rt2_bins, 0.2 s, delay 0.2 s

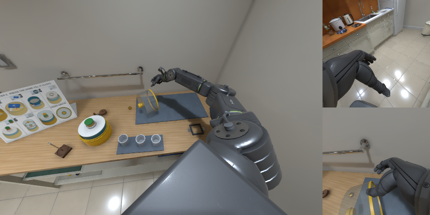R 650 -419 231, 39 66 -64, 77 -62 -17, 52, tips 12 7 105, 20 72 105, 6 72 105, -8 34 55, -18 33 50. L 340 360 265, 36 20 -91, 59 -81 5, 81, tips 13 10 103, 18 -89 104, 3 -90 105, -11 -90 102, -24 -88 86. Base. Head -40 49. Camera 114 -51 702, 50 -42 -75, -64 -77 0

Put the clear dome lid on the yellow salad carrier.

0 137 133 131 106 110 125 90 128 128 128 128 128 128 128 128 128 128 128 128 128 128 128 128 128 128 128 128 128 0 128 128 128 128 128 128 128 128 128 128 128 128 128 128 128 128 128 128 128 128
